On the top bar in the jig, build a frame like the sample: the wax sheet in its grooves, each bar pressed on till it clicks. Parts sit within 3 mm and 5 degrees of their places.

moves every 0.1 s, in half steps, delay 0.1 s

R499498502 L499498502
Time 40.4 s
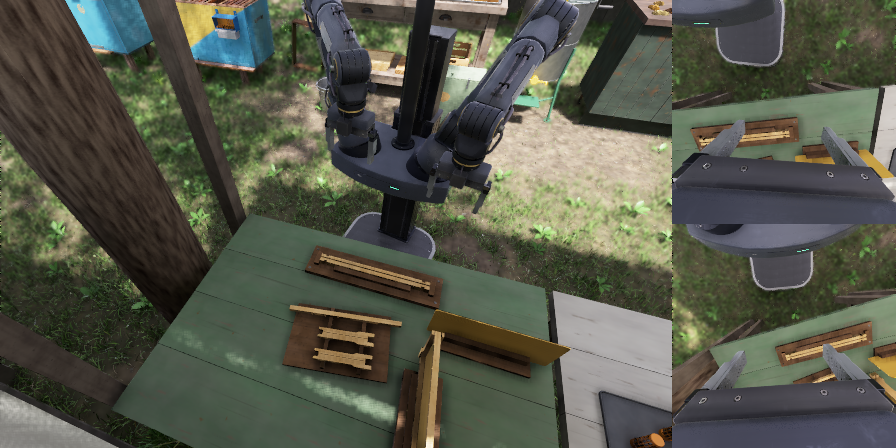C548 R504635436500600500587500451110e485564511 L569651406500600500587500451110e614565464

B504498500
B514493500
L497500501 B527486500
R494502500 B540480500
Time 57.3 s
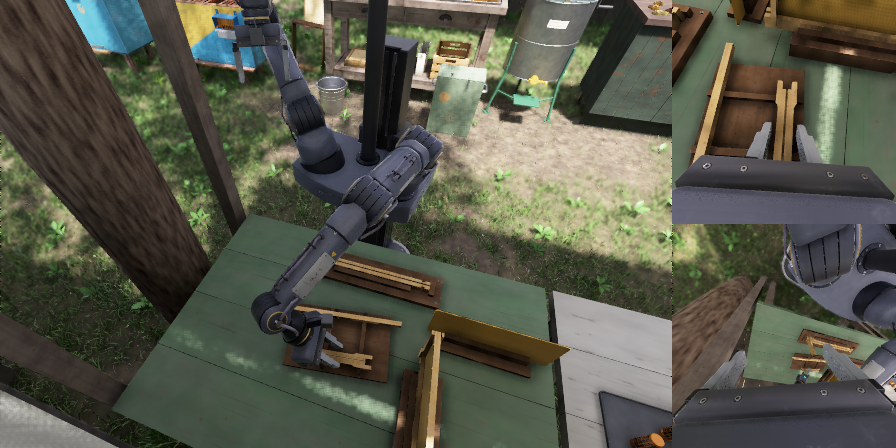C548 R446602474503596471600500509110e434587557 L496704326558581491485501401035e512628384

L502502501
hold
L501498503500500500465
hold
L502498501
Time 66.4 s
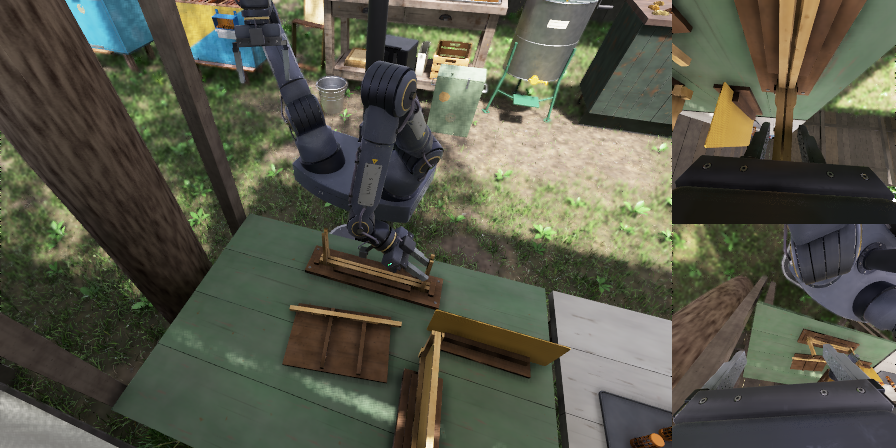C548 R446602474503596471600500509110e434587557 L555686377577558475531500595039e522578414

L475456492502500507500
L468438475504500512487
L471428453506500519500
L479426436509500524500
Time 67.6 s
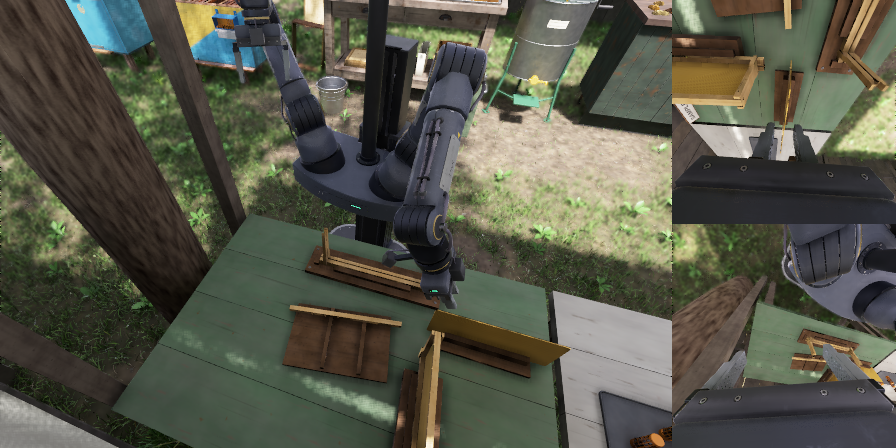C548 R446602474503595470600500509110e434587557 L562660337540591490530498595026e556573410

L586520455510500533500
L588526476510500533500
L577526502510502533500
L562522523509502530500
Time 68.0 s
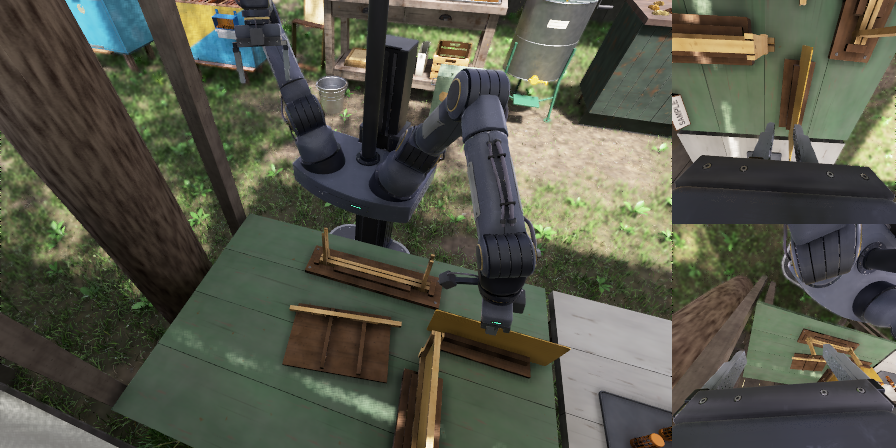C548 R446602474503596471600500509110e434587557 L581665329516599498530497595026e567580402

L539512530508500521500
L519506525504500512500
L508502515503500505500
L502500507
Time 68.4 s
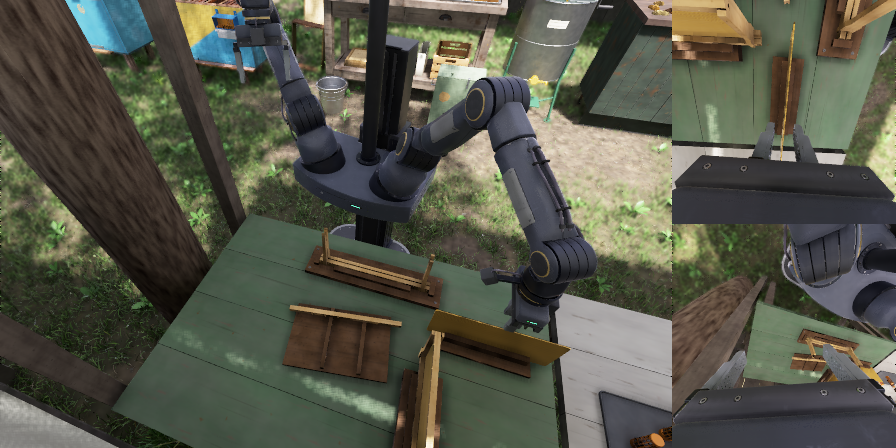C548 R446602474503596471600500509110e434587557 L588667333502600503531496595026e573580403

hold
hold
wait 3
L499500504
hold
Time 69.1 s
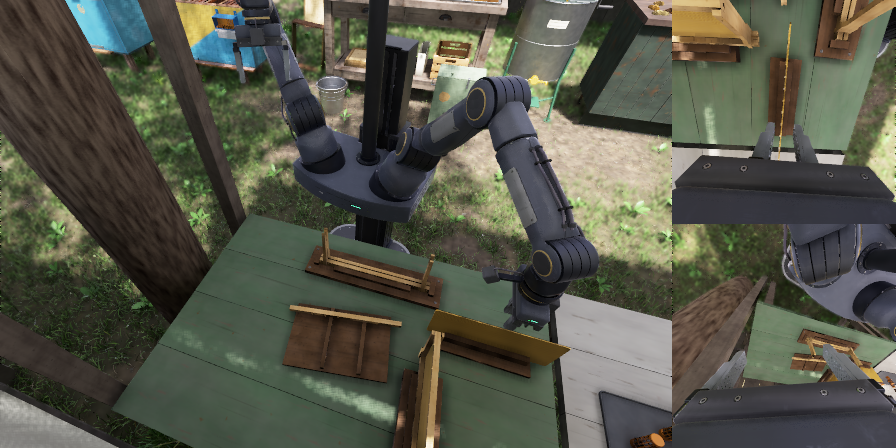C548 R446602474503596471600500509110e434587557 L588668334502600504531496595026e573580403

hold
hold
L500510500
L500524500499500502500
L500540500
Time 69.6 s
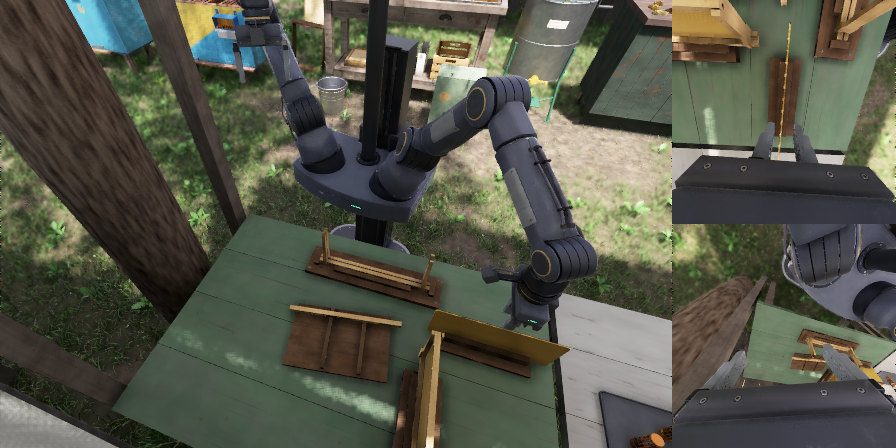C548 R446602474503596471600500509110e434587557 L588669334502600504531496595026e573581402

L501548498
L500550500
L499540502
L499530502
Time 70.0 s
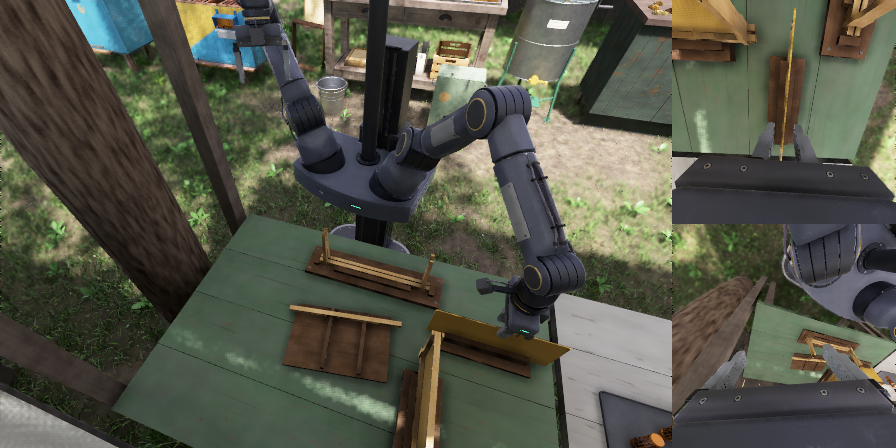C548 R446602474503596471600500509110e434587557 L588680333501600504531496595026e573584399

L499524502
hold
L499502502
hold
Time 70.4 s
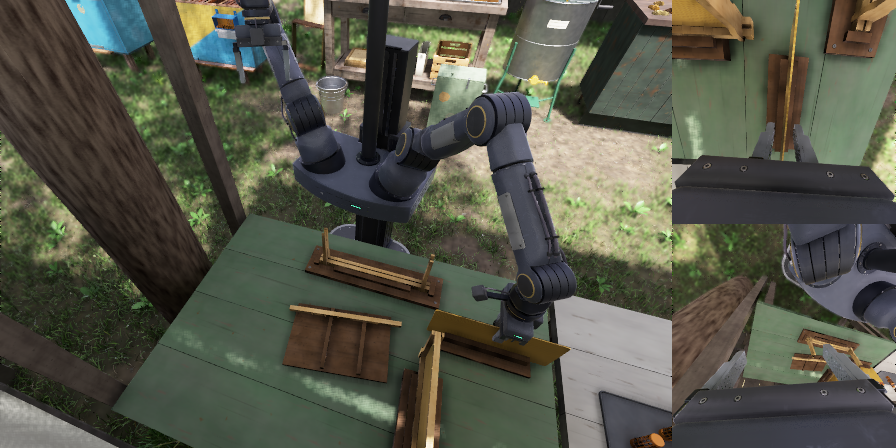C548 R446602474503596471600500509110e434587557 L588684333501600504531496595026e573586397

L501498503500500500496
hold
hold
L499498502498500499496
hold
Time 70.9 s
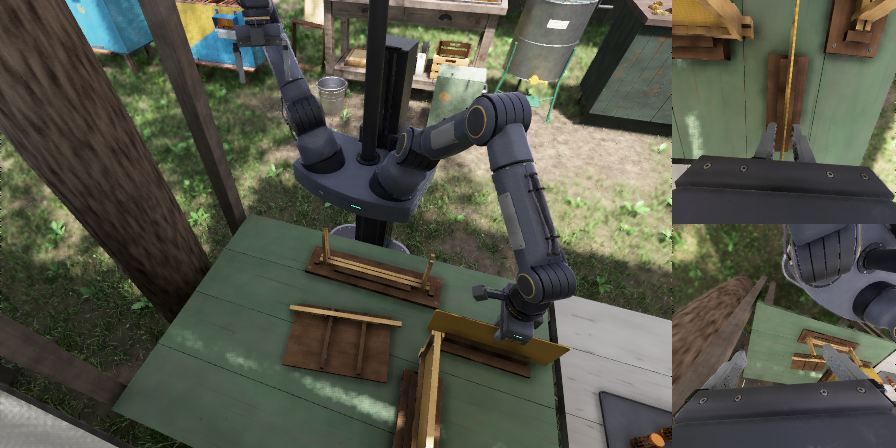C548 R446602474503596471600500509110e434587557 L588684334501600503531496595018e573585398

L499498502500500500496
hold
L500500500500500500496
hold
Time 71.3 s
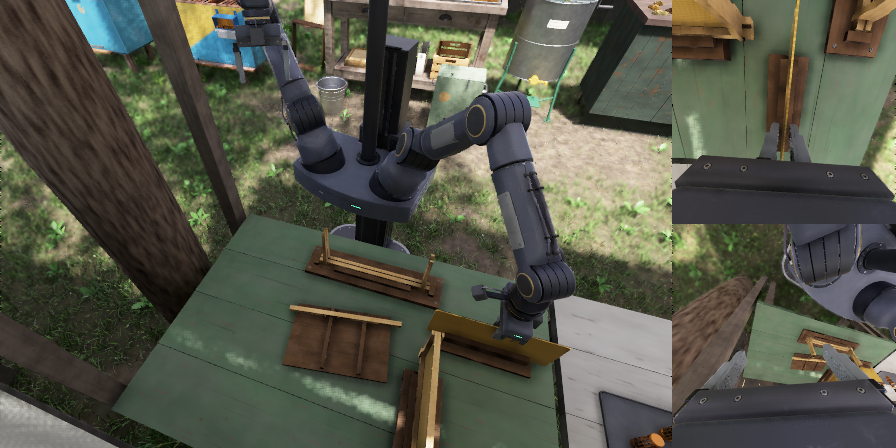C548 R446602474503596471600500509110e434587557 L588684333501600503531497595010e573585397

L501498503500500500497
hold
L499498502500500500497
hold
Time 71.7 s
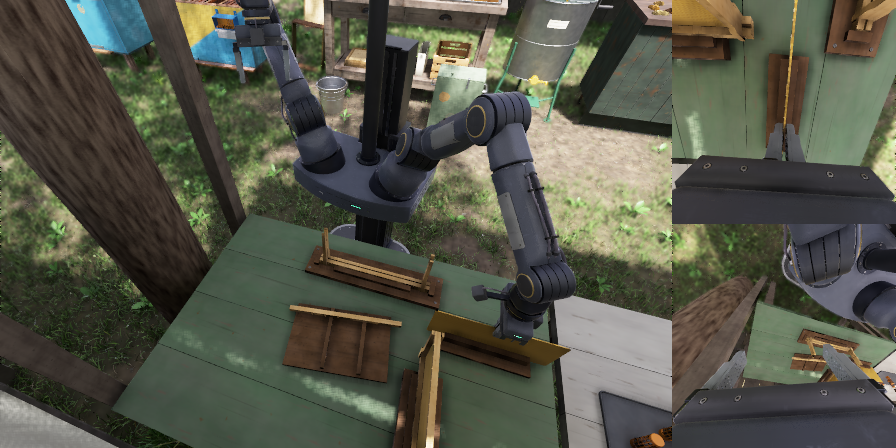C548 R446602474503596471600500509110e434587557 L588684334501600503531496595002e573585397

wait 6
L500498500
hold
hold
hold
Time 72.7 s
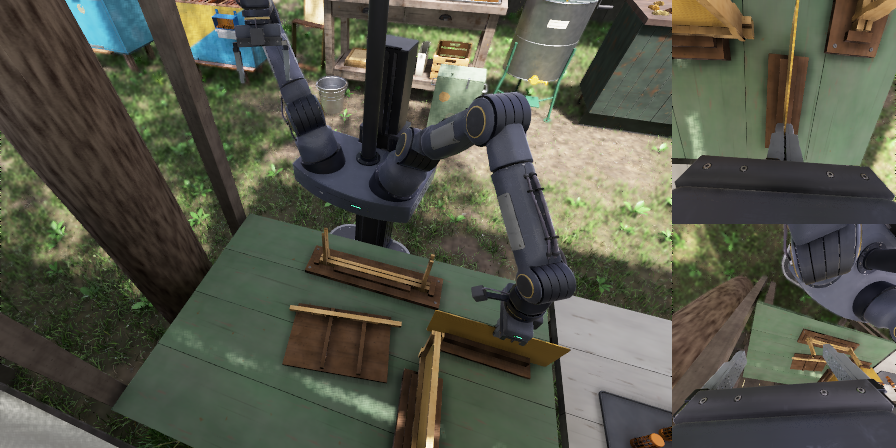C548 R446602474503596471600500509110e434587557 L588684333501600504531496595001e573586397

L499490502
L499478502
L500460500
L500446500
L498438499
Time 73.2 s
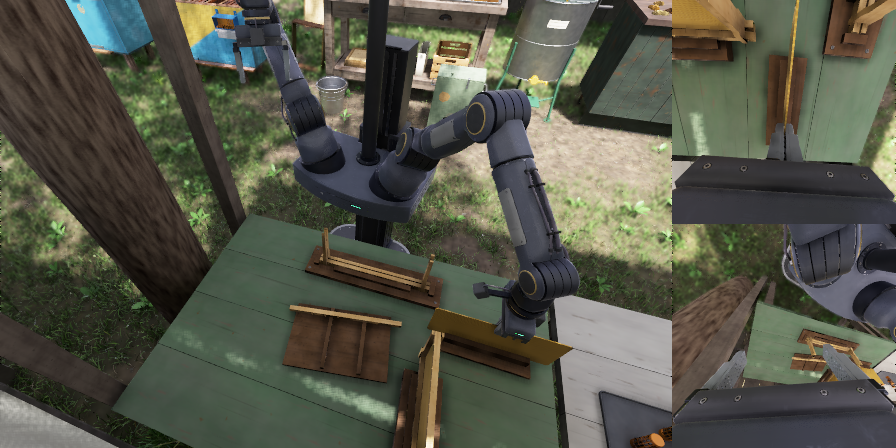C548 R446602474503596471600500509110e434587557 L588678333501600503531496595001e572583400

L498442499
L500456500
L499472502
L499486502
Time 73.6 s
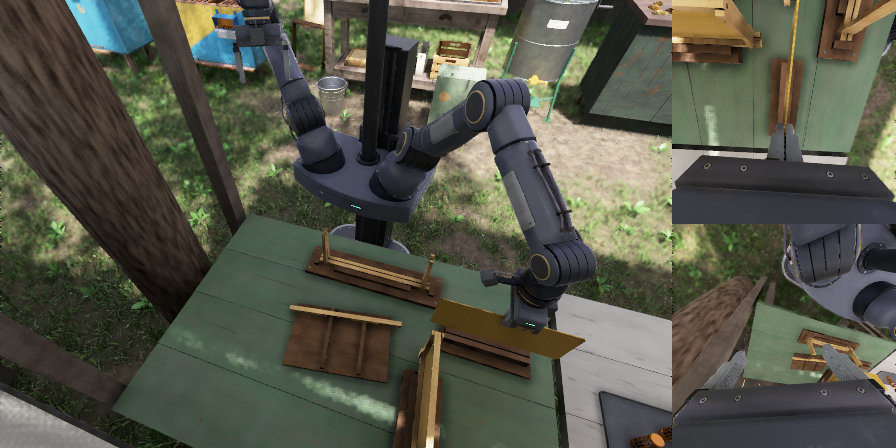C548 R446602474503596471600500509110e434587557 L587668333501600503531497595001e572581403

hold
hold
L501498503
hold
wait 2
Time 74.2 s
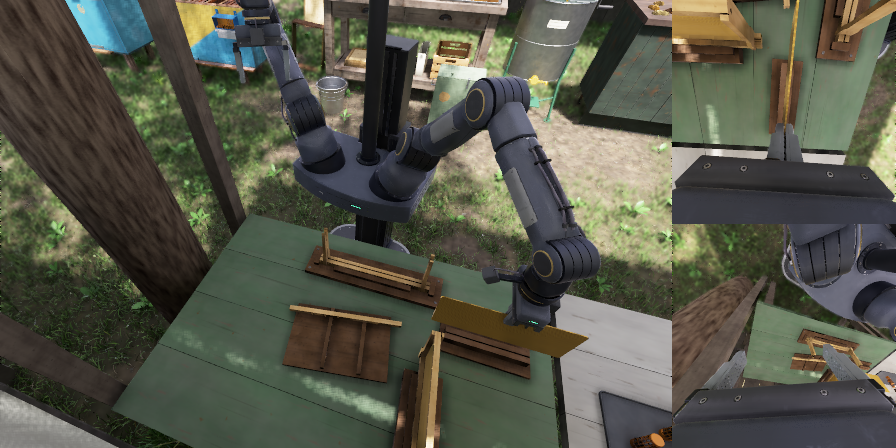C548 R446602474503596471600500509110e434587557 L587666333501600503531496595001e572581403

L501498503
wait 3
L497486503
L491474508
L474458523497500501500
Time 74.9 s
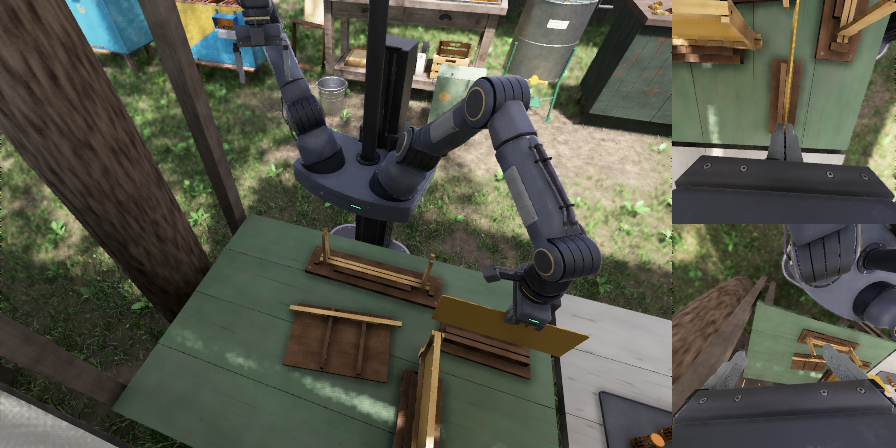C548 R446602474503596471600500509110e434587557 L587664333501600503531496595001e572579404

L456448538
L441446552
L430450559
L424452565
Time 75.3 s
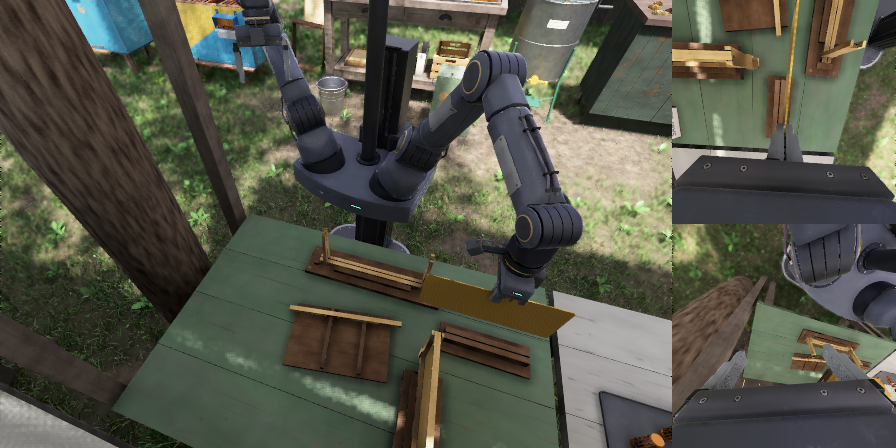C548 R446602474503596471600500509110e434587557 L576654342501600502531498595001e571573413

L423458567
L423464567499498502500
L421466567
L421470567500500500500
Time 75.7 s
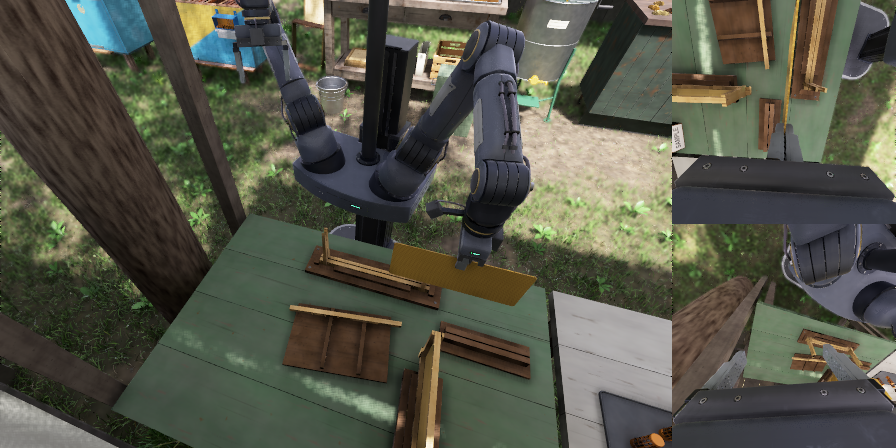C548 R446602474503596471600500509110e434587557 L557645358500600501530499595001e574566431

L419472568
L418476570499500502500
L421480569
L421484569
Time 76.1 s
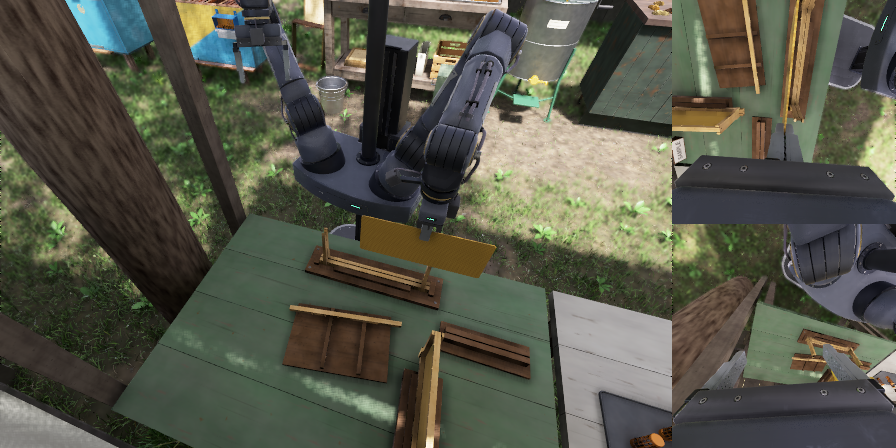C548 R446602474503596471600500509110e434587557 L540640373500600500530500595001e578565438

L418490570
L426502564500500500500
L438514553
L459522535
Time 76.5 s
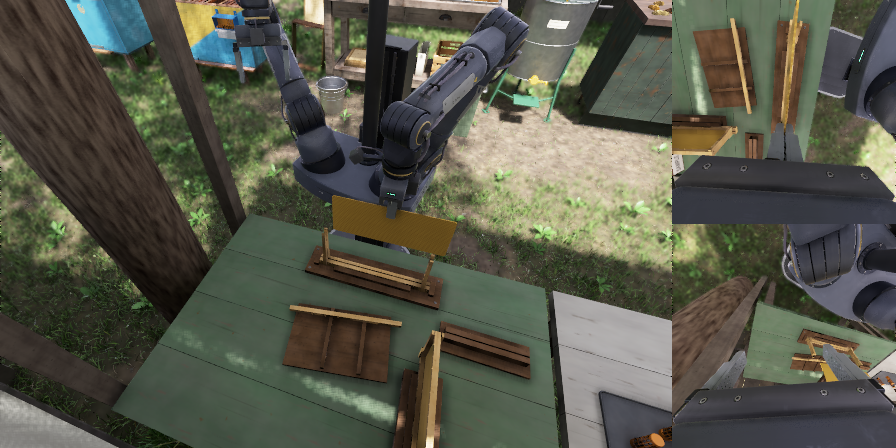C548 R446602474503596471600500509110e434587557 L525639385501600500530500595001e579565440

L482522515
L496514507
L499504502
hold
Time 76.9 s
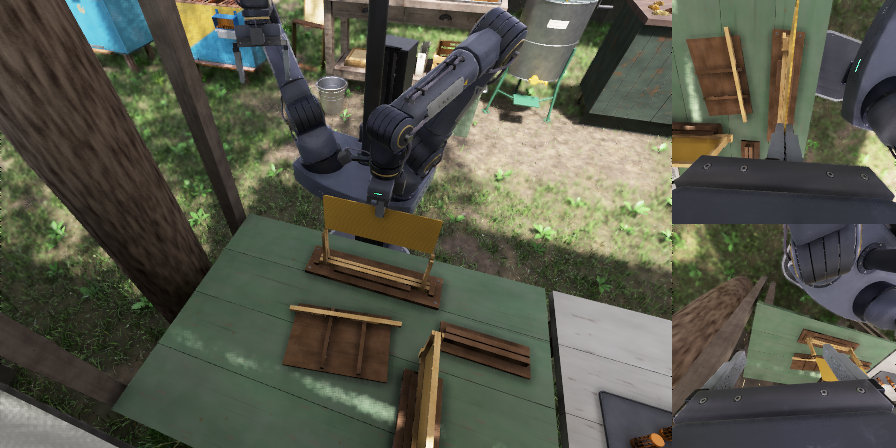C548 R446602474503596471600500509110e434587557 L521643388501600500530500595001e577565439

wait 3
L501500498
hold
hold
L502498501
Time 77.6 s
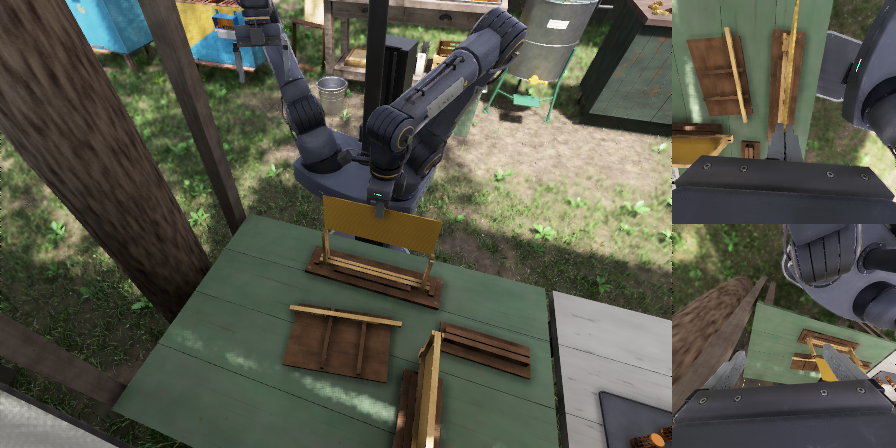C548 R446602474503596470600500509110e434587557 L521643388500600500530500595001e577565438

hold
L502500501
L503508499
L503518499
L501526498
L500528500
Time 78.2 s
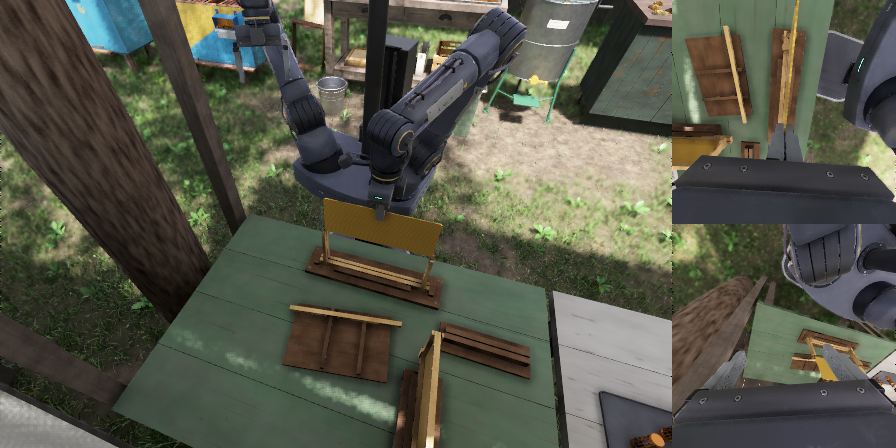C548 R446602474503596470600500509110e434587557 L521646388500600500530500595001e577565438

L502528501497500501500
L502532501
L502542501
L500554500
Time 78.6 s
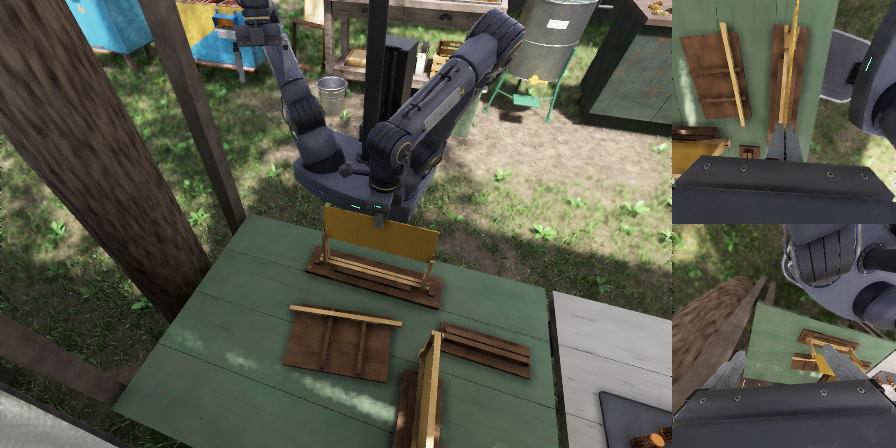C548 R446602474503596470600500509110e434587557 L521655388500600499530501595001e575565436

L500558500
L500560500
L502564501
L502562501
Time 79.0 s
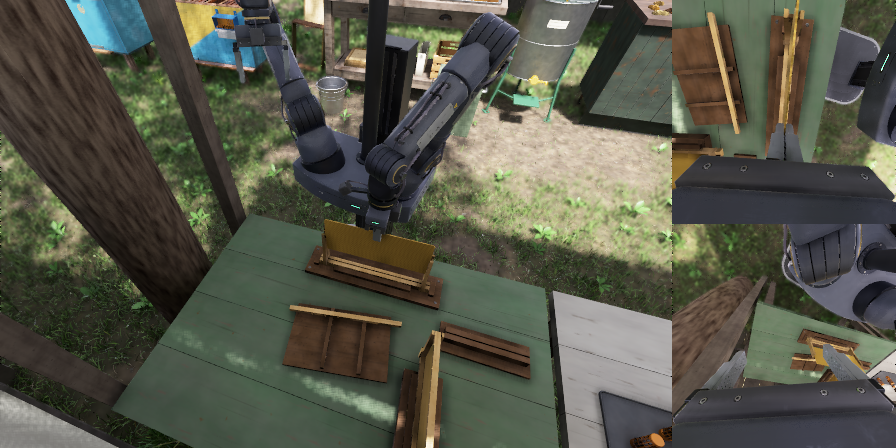C548 R446602474503596470600500509110e434587557 L521666387500600499530501595001e571565432

L502552501
L502542501
L502530501500500500500
L500518500
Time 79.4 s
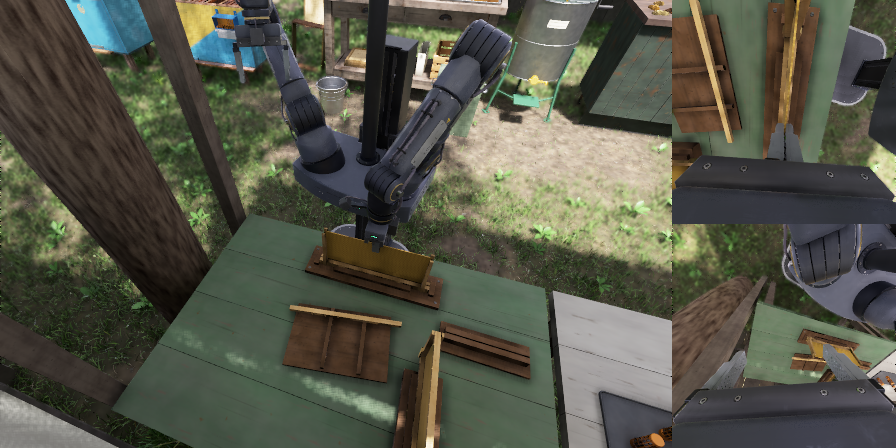C548 R446602474503596470600500509110e434587557 L521678387500600499531500595001e566566426

L500508500
hold
hold
L502500501500500500529
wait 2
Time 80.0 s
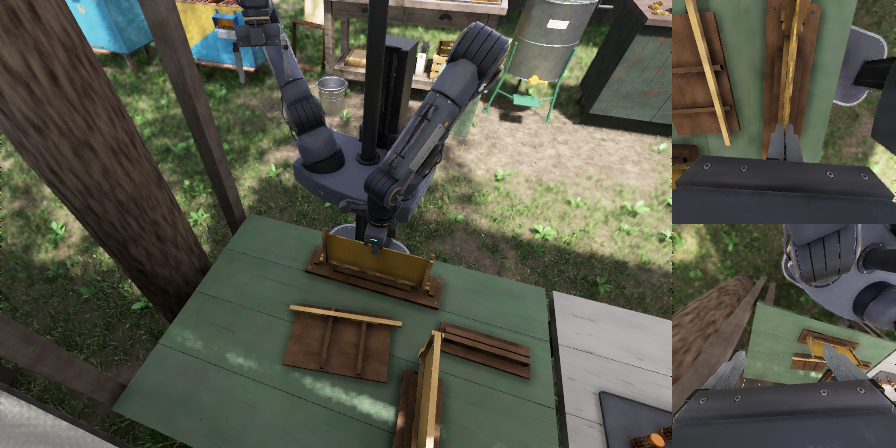C548 R446602474503596470600500509110e434587557 L521679387500600500531500595001e565567424

hold
hold
hold
hold
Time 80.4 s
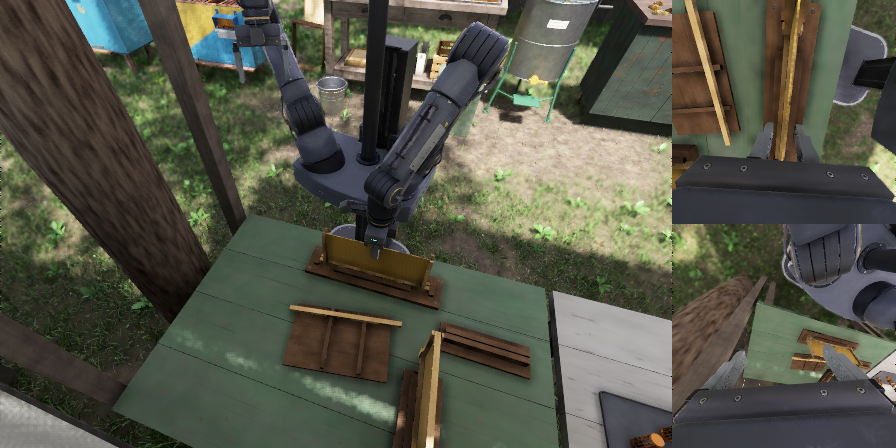C548 R446602474503596471600500509110e434587557 L521679387500600500531500595030e565567424

hold
hold
L500486500
L498472499
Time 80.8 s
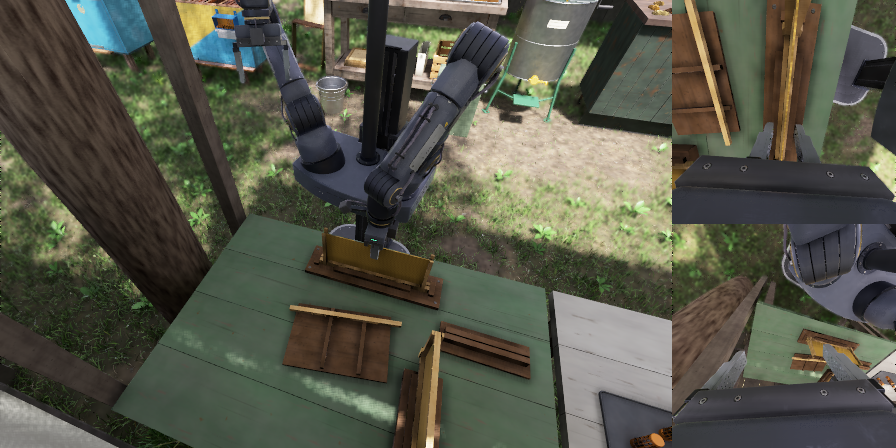C548 R446602474503596471600500509110e434587557 L521679387500600500531500595030e565566424

L494452492500498500500
L487442477500494500497
L469464448500492500500
L454500424500490500500e452520440
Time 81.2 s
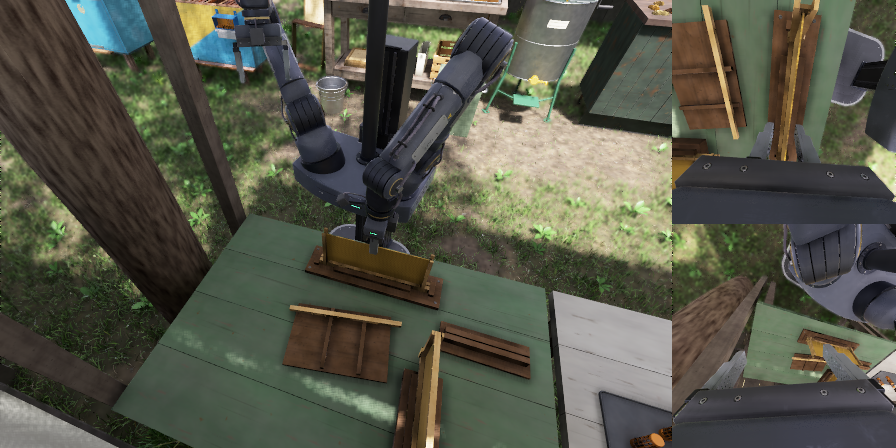C548 R446602474503596470600500509110e434587557 L519669383500600499528501596030e565566425

L447530413500490500500
L450546414500492500500
L454556422500494500500
L456566429497492501500
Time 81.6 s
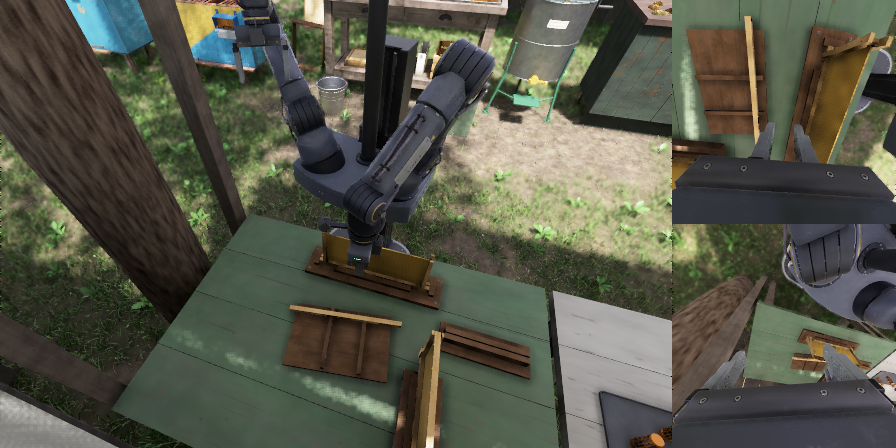C548 R446602474503596470600500509110e434587557 L507676365501600501522499598027e551574408

L466568444497492501500
L476566458497494501500
L487554475499496502500
L497534491500496500500
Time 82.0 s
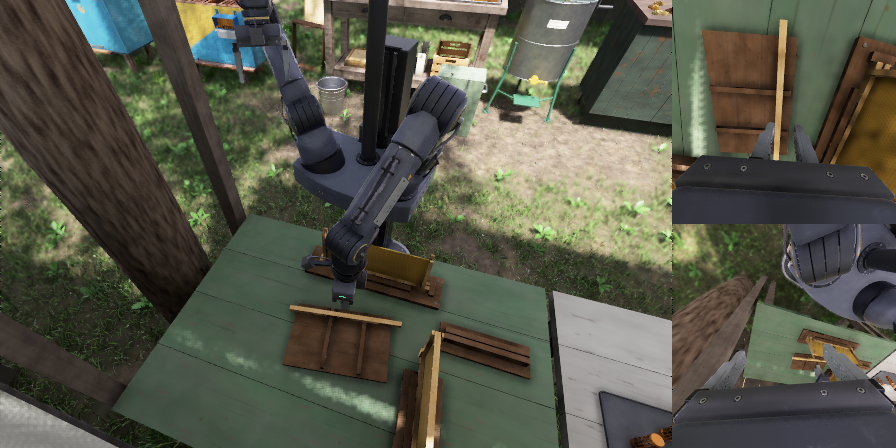C548 R446602474503596471600500509110e434587557 L500691354501600500516500599027e541584398

L501516498
hold
hold
hold
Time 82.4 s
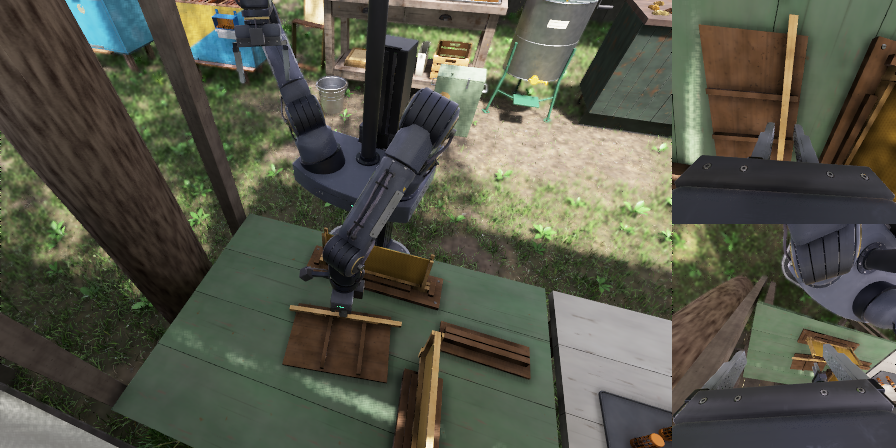C548 R446602474503596471600500509110e434587557 L500694353501600500515500599027e540585397

hold
L501498503
hold
L501498503
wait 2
L502506501
L502516501
L502530501499500502500
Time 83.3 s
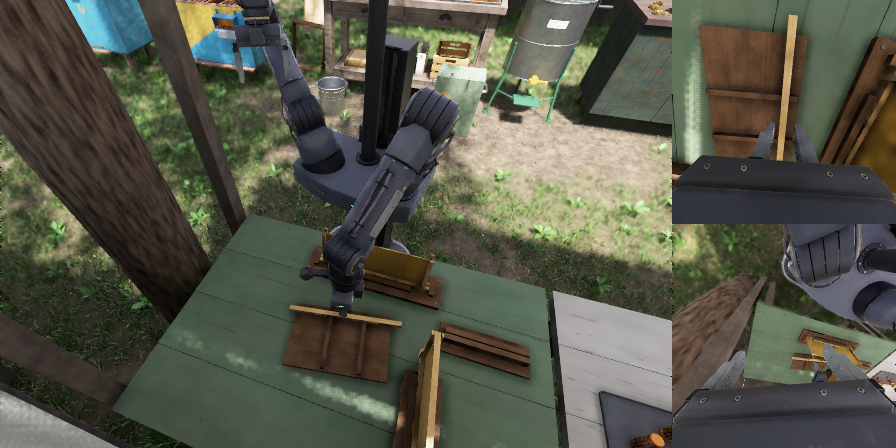C548 R446602474503596471600500509110e434587557 L500694353501600500515500599027e540585397

L500540500
L500540500
L502532501
L502526501e498514487
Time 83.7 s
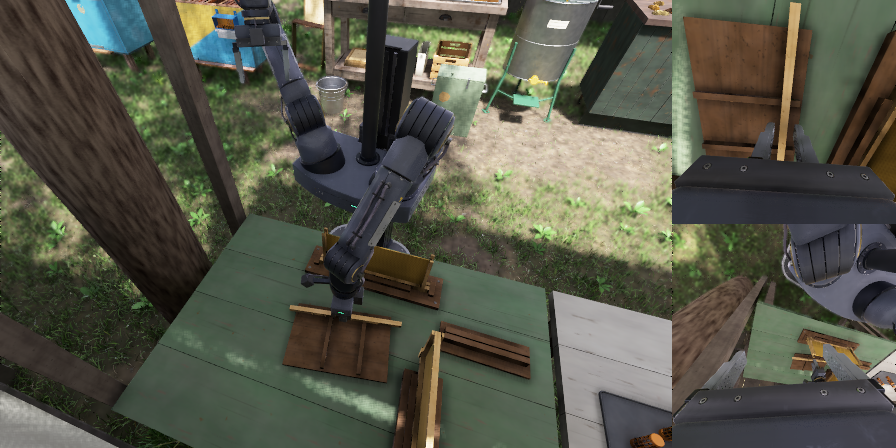C548 R446602474503596471600500509110e434587557 L500703353500600500515500599027e537590393

L502518501e501512490
hold
L499500502
L499498502498502499473
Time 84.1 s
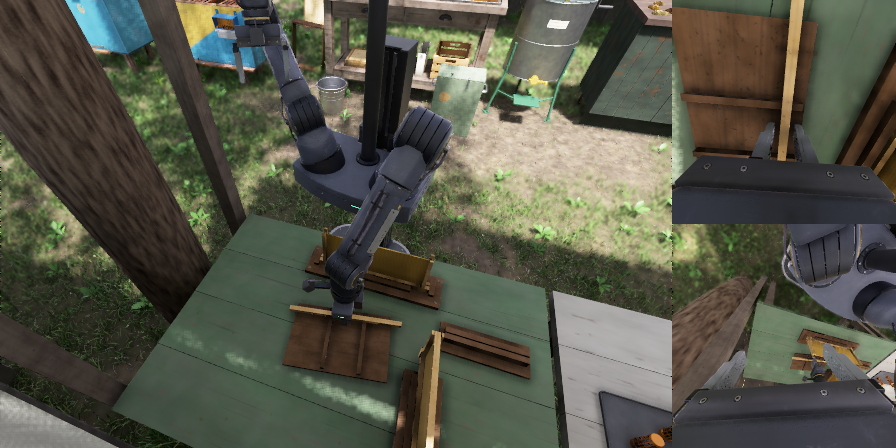C548 R446602474503596471600500509110e434587557 L500707353500600500515500599027e537591392

hold
L502498501500500500500
hold
hold
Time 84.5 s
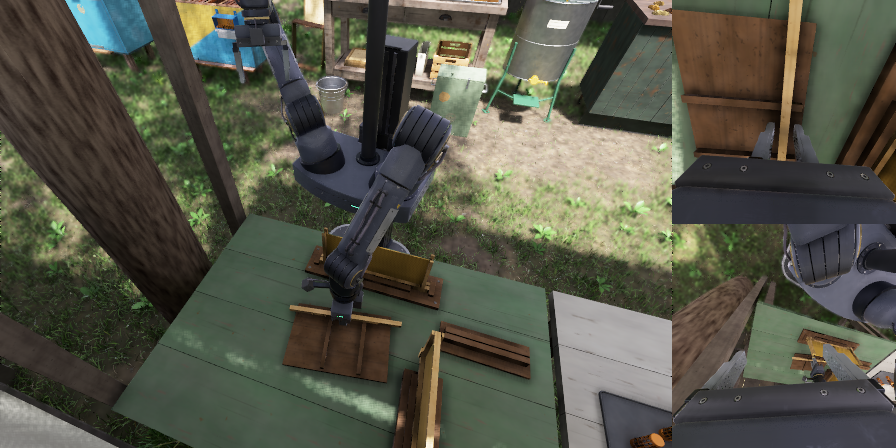C548 R446602474503596471600500509110e434587557 L500707353500600500516500599027e537591392

hold
hold
hold
hold
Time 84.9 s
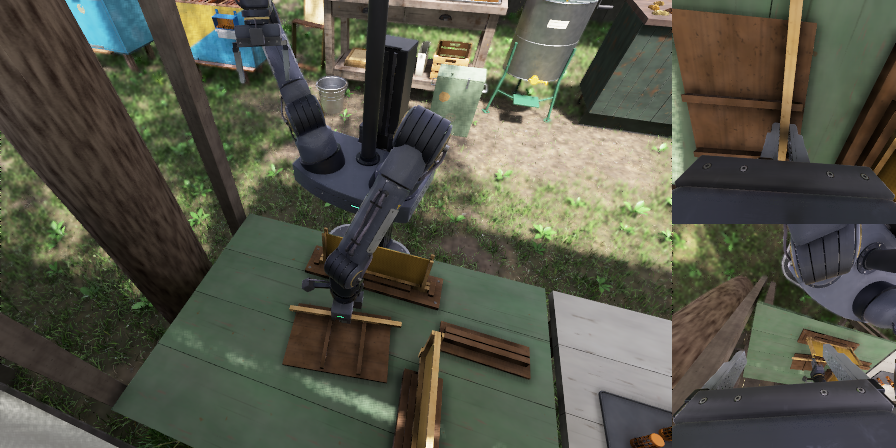C548 R446602474503596471600500509110e434587557 L500707353500600500516500599011e537591392

hold
L501488503
L501476503
L506454508500502500500
L510436516500506500500
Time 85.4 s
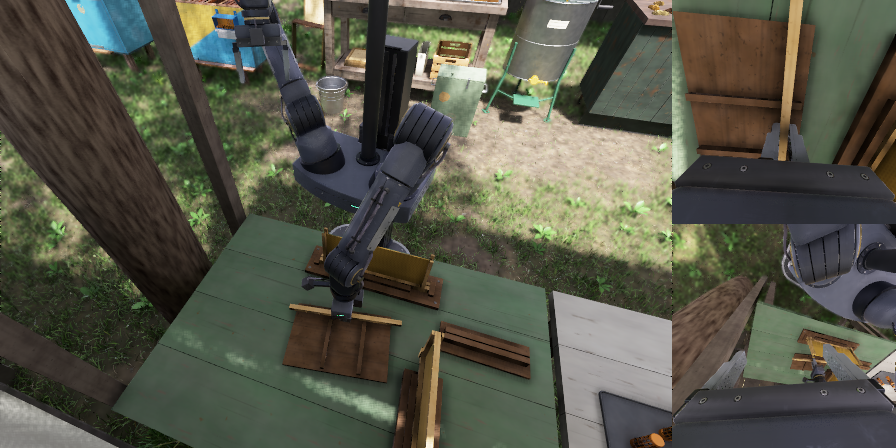C548 R446602474503596471600500509110e434587557 L500703353500600500516500599011e539588394

L518422529500508500500
L527418545500508500500
L533420553502508501500
L534426557503506499500
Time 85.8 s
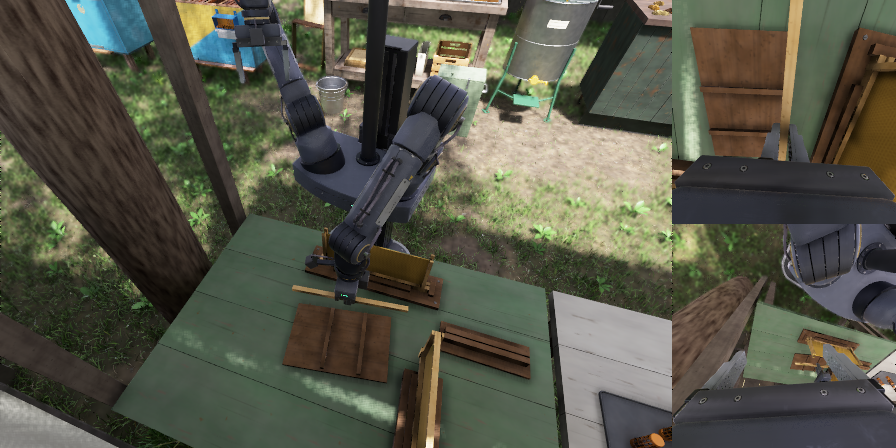C548 R446602474503596471600500509110e434587557 L504686360500600499522501598011e548576406

L537432561503506499500
L540436564500506500500
L542438571500508500500
L543446573503508499500
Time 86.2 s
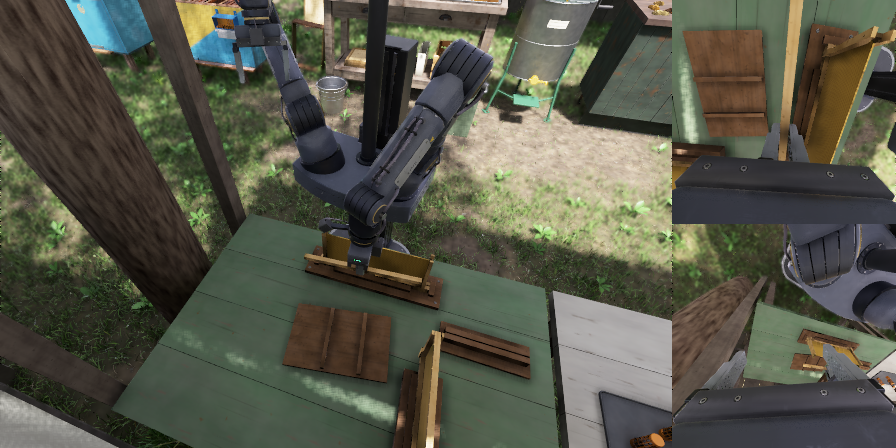C548 R446602474503596471600500509110e434587557 L512671374500600499526501597011e561568421

L541468568503508499500
L536490558
L524508537500502500500
L510516516
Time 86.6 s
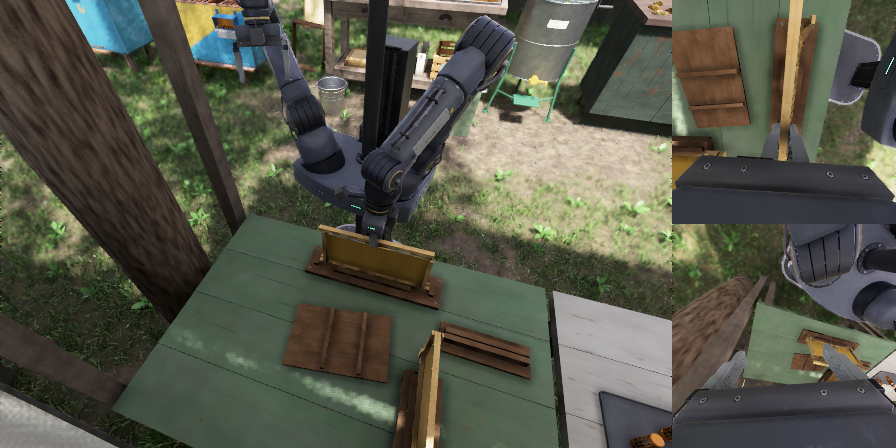C548 R446602474503596471600500509110e434587557 L520666387500600500531500595011e570565431

L503512503
L502504501
hold
hold
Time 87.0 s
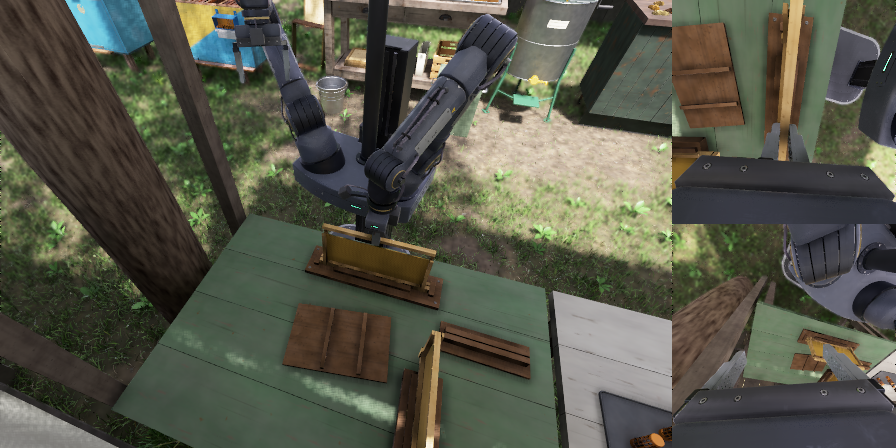C548 R446602474503596471600500509110e434587557 L521668388500600500531500595011e570565430

hold
hold
L500500500
L499500497
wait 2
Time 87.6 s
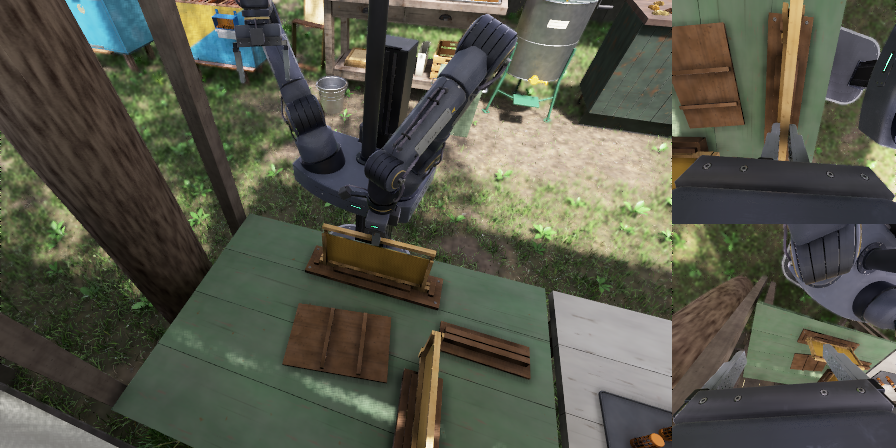C548 R446602474503596470600500509110e434587557 L521668388500600500531500595011e570565430

hold
L502506501
L502514501
L502516501
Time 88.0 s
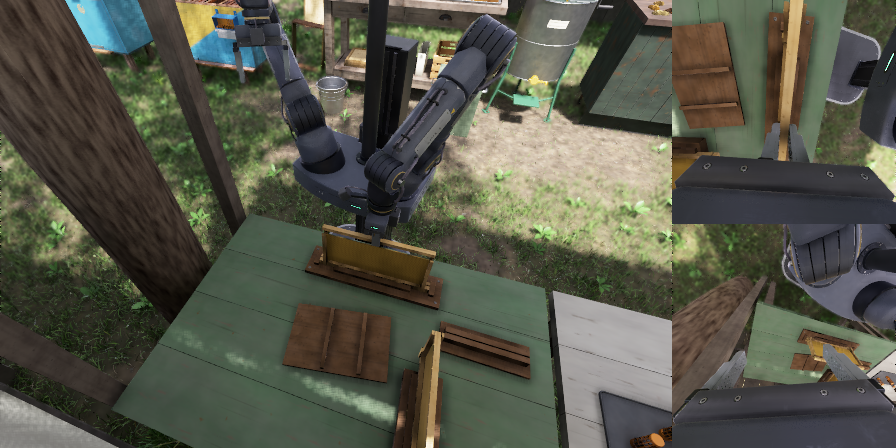C548 R446602474503596470600500509110e434587557 L521669388500600500531500595011e570566430

L502516501
L501516503
L499516502
L502516501
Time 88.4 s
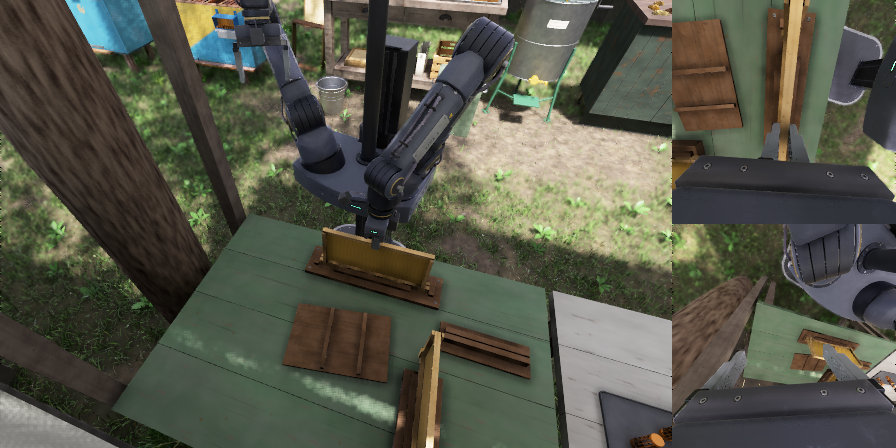C548 R446602474503596470600500509110e434587557 L521674388500600500531500595011e567566427

L502516501
L502520501
L502524501
L502524501
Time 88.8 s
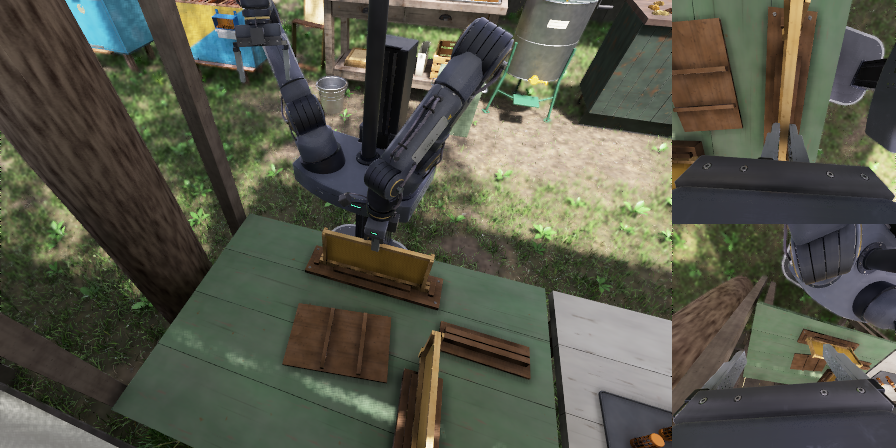C548 R446602474503595470600500509110e434587557 L521674388500600500531501595011e567566427

L502522501
L502512501
L502502501
L502494501
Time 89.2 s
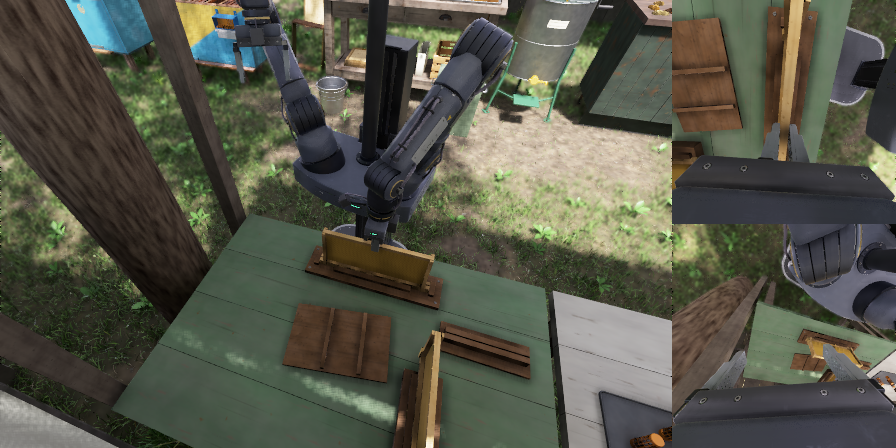C548 R446602474503595470600500509110e434587557 L521674388500600500531500595011e567566427

L501488503
L501488503
hold
hold
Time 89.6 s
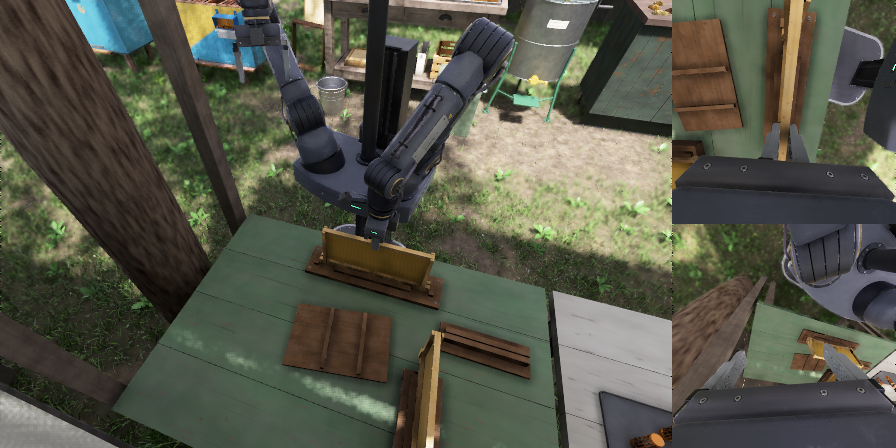C548 R446602474503596471600500509110e434587557 L521673388500600500531500595011e568566428

hold
L502502501
L502508501501500498521
hold
hold
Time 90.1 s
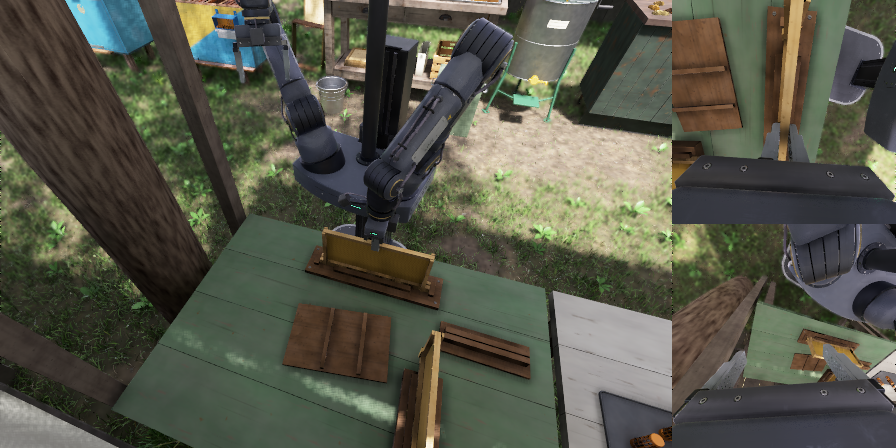C548 R446602474503596471600500509110e434587557 L521674388501600500531500595011e567566427

hold
hold
hold
L500500500
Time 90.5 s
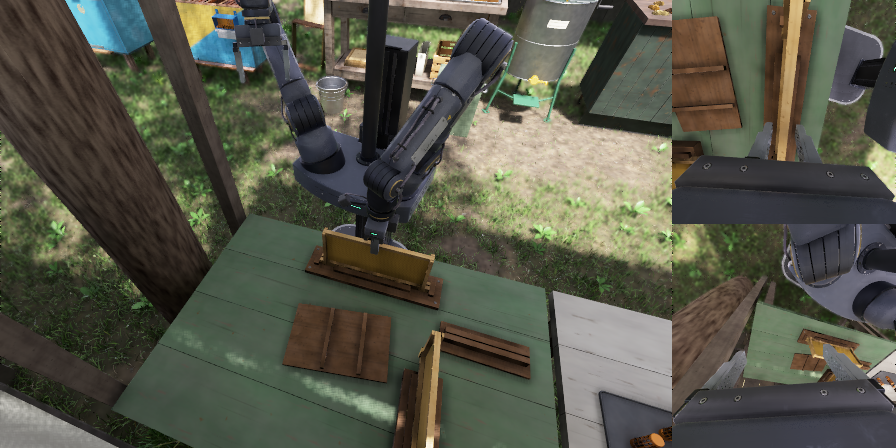C548 R446602474503596470600500509110e434587557 L521674388501600500531500595032e567566427

hold
hold
L502490501
L501478503
L503458505
